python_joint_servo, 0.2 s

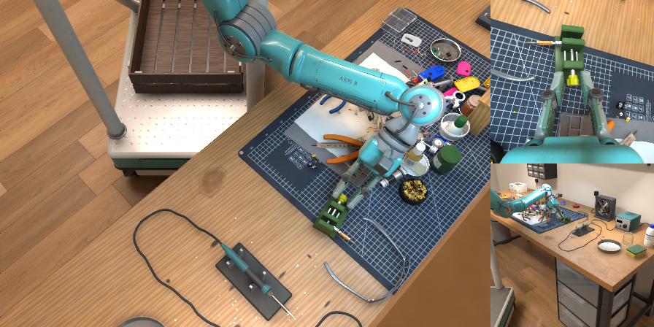R joints -57 34 67 -47 -107 -108, 788 446 31, 49 -53 -69, -53 -81 24, 24. Camera 1132 247 858, -45 -1 -89, -1 100 -1
arm.servo_j([-0.991, 0.595, 1.162, -0.827, -1.873, -1.884])
arm.gripper.move(0.024)

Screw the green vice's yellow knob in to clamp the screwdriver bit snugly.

arm.servo_j([-0.989, 0.714, 0.920, -0.847, -1.951, -1.975])
arm.gripper.move(0.012)
